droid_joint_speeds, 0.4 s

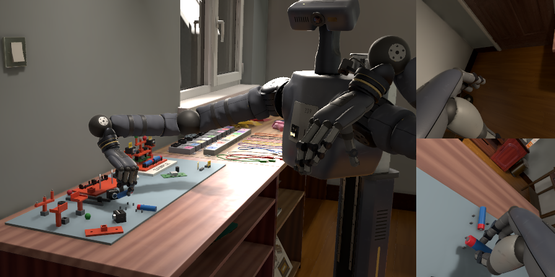R joints 63 40 -52 58 99 -105 -113, 557 -306 57, 8 6 -99, -61 80 0, 3, tips 15 32 124, 16 57 126, 6 44 65, -10 41 57, -21 40 52. L joints -46 75 92 127 94 -98 23, 334 435 318, 0 0 -100, -100 0 0, 96, tips 15 12 123, 21 -106 124, 4 -106 125, -13 -107 122, -28 -104 102. Torso joints 609. Base. Camera 862 1185 551, -35 -91 -21, -93 36 2

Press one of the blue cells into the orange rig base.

[-0.12, 0.50, 0.24, 0.44, 0.16, 0.57, 1.15, 1.00, 0.000, 0.000, 0.000, 0.000, 0.000, 0.000, 0.000, 0.000, 0.000, 0.000, 0.003, -0.003, -0.001, 0.002, -0.002, 0.00, 0.00, 0.00, 0.00, 0.00, 0.00, 0.00, 0.00, 0.000, 0.000, 0.000, 0.000, 0.000, 0.000, 0.000, 0.000, 0.000, 0.000, 0.000, 0.000, 0.000, 0.000, 0.000, -0.001, 0.000, 0.000, 0.000]
